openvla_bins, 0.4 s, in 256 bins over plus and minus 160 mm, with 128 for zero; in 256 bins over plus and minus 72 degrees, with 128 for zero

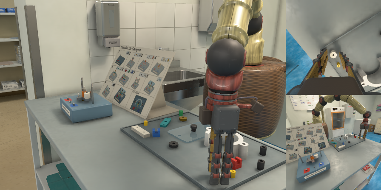R 179 185 657, 0 96 28, -5 -28 96, 43. Camera 401, 0 -96 -28

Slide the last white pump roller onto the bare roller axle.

128 130 129 128 128 128 84
